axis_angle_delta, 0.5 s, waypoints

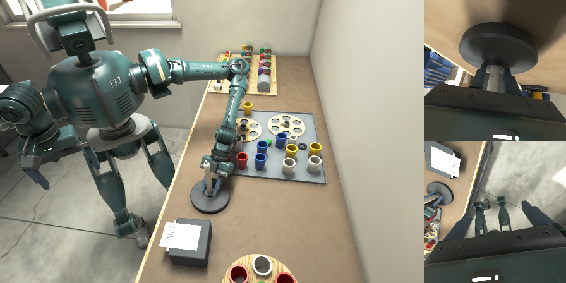R 398 -123 333, 0 0 -100, 0 -100 0, 110. L 424 227 39, 37 -55 -74, 83 56 0, 36. Base. Camera 905 37 777, -66 30 -69, 46 88 -6

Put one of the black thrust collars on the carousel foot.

right position: 0.0 0.0 0.0
left position: 0.0 0.1 0.1; rotation: -0.95 0.06 -0.30 0.1; gripper: 4.6
base: 0.0 0.0 0.0
